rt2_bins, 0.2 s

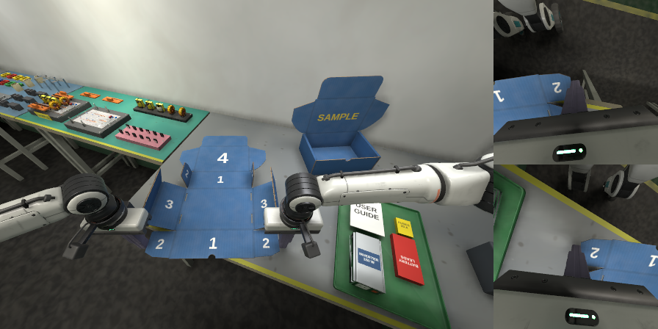R 347 -108 12, 0 0 -100, 0 100 0, 0. L 348 303 12, 0 0 -100, 0 100 0, 0. Base. Head 0 47. Camera 150 -1 561, 68 0 -73, -1 -100 0

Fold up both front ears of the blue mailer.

0 128 133 143 128 128 128 255 128 123 143 128 128 128 255 128 128 128 128 128
